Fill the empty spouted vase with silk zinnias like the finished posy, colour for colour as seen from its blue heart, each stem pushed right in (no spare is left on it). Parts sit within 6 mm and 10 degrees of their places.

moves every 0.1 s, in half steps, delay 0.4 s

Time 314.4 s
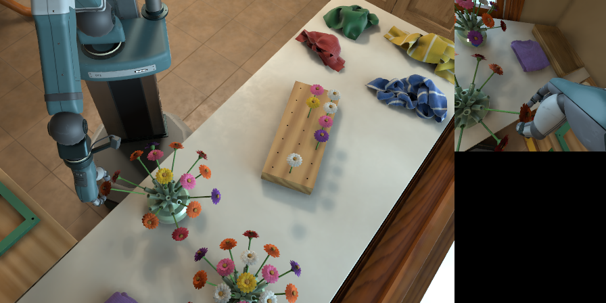C560 R424745360515593534484536408024t515519624i515571625m506545567e411639445

R525528503500494500500
R527528504500494500500
R527526504500494500500
R519520502
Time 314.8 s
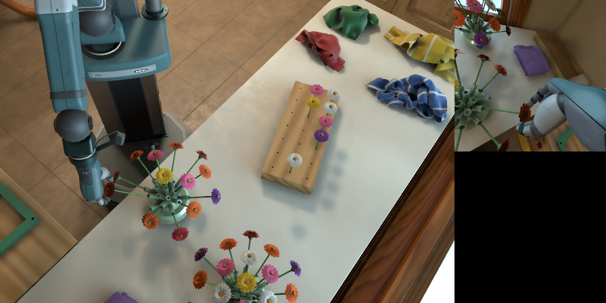C560 R427748360512595528490530405024t515519624i515571625m506545567e412639445

R509508500
hold
hold
hold
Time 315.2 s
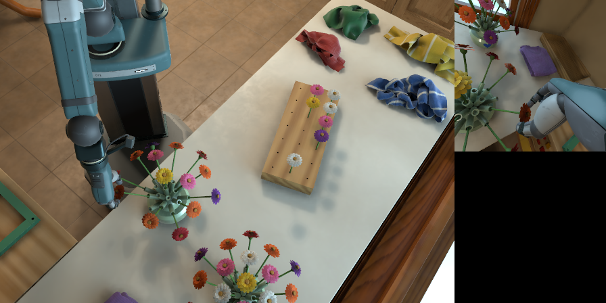C560 R432754361511595529494530405024t515519624i515571625m506545567e414641442

R500500500
Rt500502500i500498500
R502502501t501500500i500499500
Rt500498500i500502500
R500500500t500496500i500504500
R497498501t500490500i500512500m500500502
R496496500i500512500m500499504
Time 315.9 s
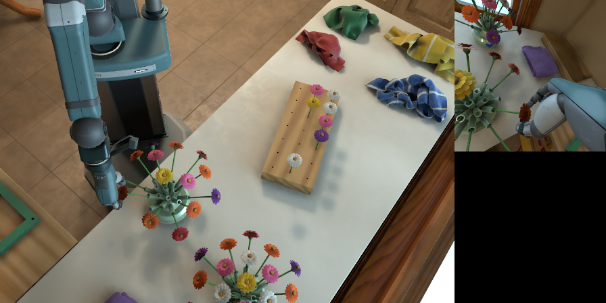C560 R433755361511595529494530405024t515519624i515571625m506545567e414641442

R488488497500502500500t500495500i500508500m500499505
R477476492500506500500m500499505
R485464495498502499500
R513454501497494501500m500500502
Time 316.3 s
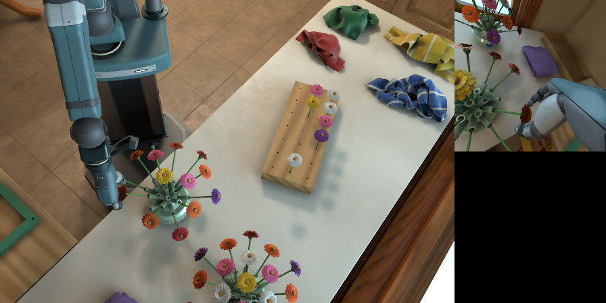C560 R433755361511595529494530405034t515512624i515579625m506544568e414641442

R551450515495482502500
R586452524493472501500
R610458533491466500500
R621462538491464500500
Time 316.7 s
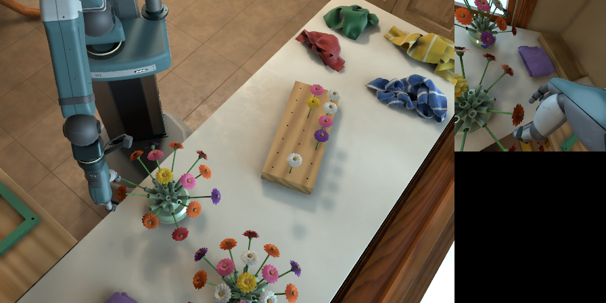C560 R430749360511595528493529404039t515509624i515584625m506543573e413639446

R624470542491464500500
R624478546493462501500
R625486549493462501500
R626492552492464498500
